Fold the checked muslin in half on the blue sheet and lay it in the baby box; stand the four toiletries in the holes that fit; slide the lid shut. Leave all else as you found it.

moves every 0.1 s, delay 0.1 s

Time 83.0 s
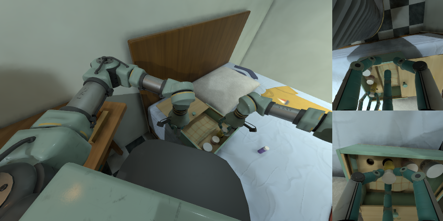C550 R586642333494600502403495476026t500483646i520512646m480513646e623560274 L511618319500600500414500552031t500523647i520488647m480489647e444551338

hold
R498498498
R497497500
hold
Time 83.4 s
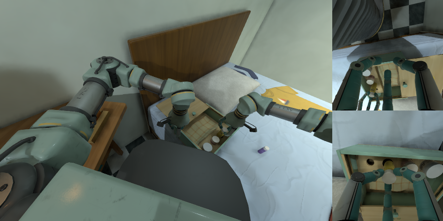C550 R586642332494600502403495476026t500483646i519512646m480513646e623560273 L511618319500600500414500552031t500523647i520488647m480489647e444551338

R498499500
R499501500
R499502499
R499503499
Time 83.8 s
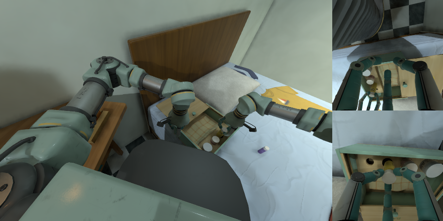C550 R585642332494600502403495476026t500483646i519512646m480513646e623560274 L511618319500600500414500552031t500523647i520488647m480489647e444551338

hold
R500502499
R500500500
hold
R500500501
R501499500
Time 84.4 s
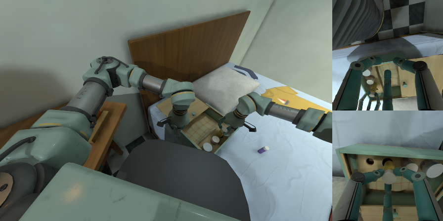C550 R586642333494600502403495476026t500483646i519512646m480513646e622560274 L511618319500600500414500552031t500523647i520488647m480489647e444551338

R501498500t501511495i484495493m518492491
hold
R502497499
R502498498
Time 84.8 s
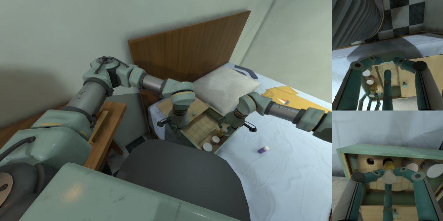C550 R586642333494600502403495476026t500483646i519512646m480513646e622560274 L511618319500600500414500552031t500523647i520488647m480489647e444551338

R501499498
R500501499
R499502499
R499503500
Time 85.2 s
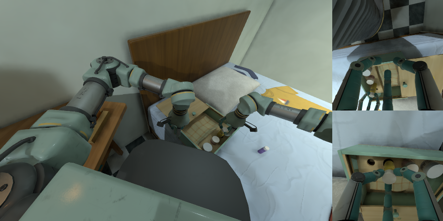C550 R586642332494600502403495476026t500483645i519512646m480513646e623560273 L511618319500600500414500552031t500523647i520488647m480489647e444551338

hold
R498502499
R498500499
R498500498
hold
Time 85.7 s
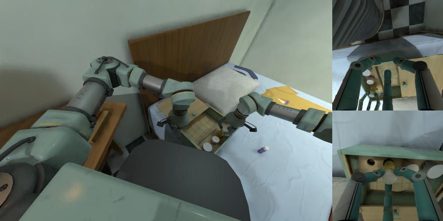C550 R586642333494600502403495476026t500483645i520513646m481514646e623560274 L511618319500600500414500552031t500523647i520488647m480489647e444551338

hold
R500501499
Rt501509496i483494493
R499501499
R498500497
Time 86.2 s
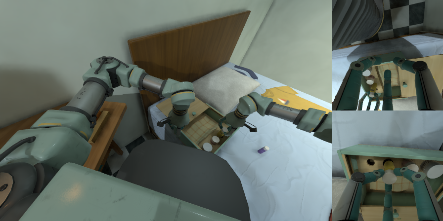C550 R586642332494600502403495476026t500483645i520513646m481514646e623560273 L511618319500600500414500552031t500523647i520488647m480489647e444551338

R497499497
hold
R497498497
hold
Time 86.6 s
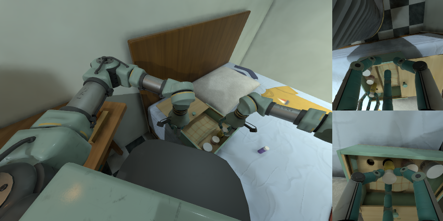C550 R586642332494600502403495476026t500483645i520512646m480513646e623560273 L511618319500600500414500552031t500523647i520488647m480489647e444551338

R497498498
R497497500
R498498500
R499499501
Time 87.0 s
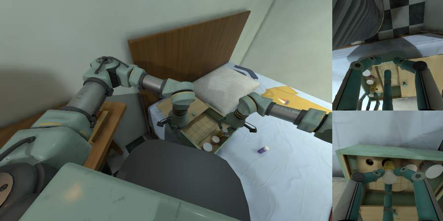C550 R585642332494600502403495476026t500483645i520512646m480513646e623560273 L511618319500600500414500552031t500523647i520488647m480489647e444551338

R500501500
R499502500
R499502499
R499502499
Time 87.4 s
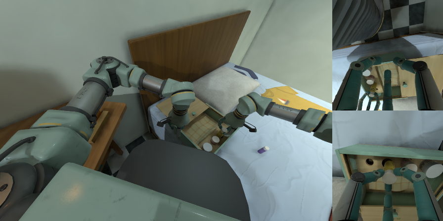C550 R585642332494600502403495476026t500483645i520512646m480513646e623560273 L511618319500600500414500552031t500523647i520488647m480489647e444551338

hold
R498500499
R498500500t501509496i483495493m518490491
hold
R499499500
